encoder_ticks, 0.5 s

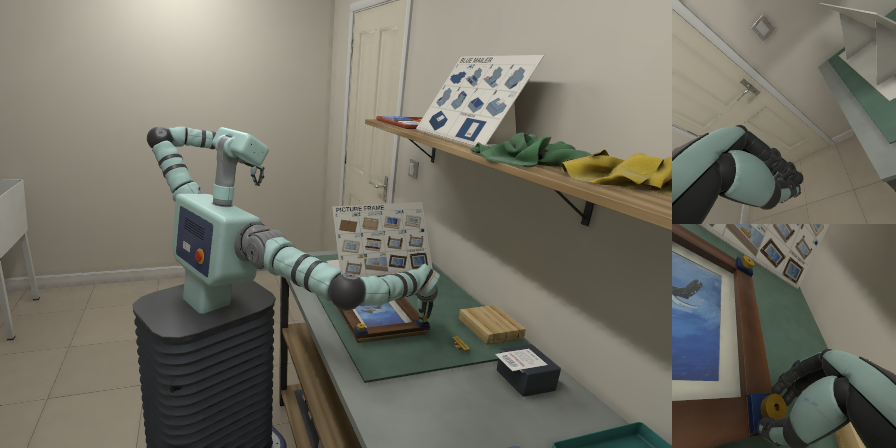R joints 7 86 -4 87 117 -58 -11, 466 -528 898, -1 0 -100, 94 33 -1, 25, tips 13 21 105, 20 58 105, 5 58 105. L joints 35 140 -18 120 138 -53 36, 410 362 1155, 1 0 -100, -100 3 -1, 0, tips 12 -36 104, 20 -41 105, 6 -43 105. Torso joints 222. Base. Camera -618 -1248 1635, 65 69 -33, 74 -67 5
2124,3031,1998,3040,3382,1393,1922,25,13,21,105,20,58,105,5,58,105,2449,3639,1846,3418,3621,1450,2454,0,12,-36,104,20,-41,105,6,-43,105,222,0,0,2048

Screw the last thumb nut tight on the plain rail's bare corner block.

2501,2864,1866,2647,3732,688,1435,26,12,20,105,20,59,105,5,59,105,2451,3640,1845,3419,3621,1450,2454,0,12,-39,103,19,-40,105,6,-41,104,222,0,0,2048
